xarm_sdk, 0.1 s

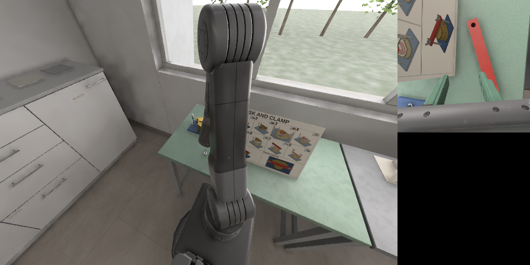R 364 86 954, 24 -30 -92, -97 -13 -21, 53. Base. Camera -97 34 1563, 62 29 -73, 42 -91 0
arm.set_servo_cartesian([363.9, 85.9, 953.6, -167.3, -18.7, -86.7])
arm.set_gripper_position(406)
base.move(0.0, 0.0, 0.0)

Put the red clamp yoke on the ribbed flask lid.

arm.set_servo_cartesian([343.3, 58.4, 929.0, -175.9, -28.2, -75.5])
base.move(0.2, -0.2, 0.0)
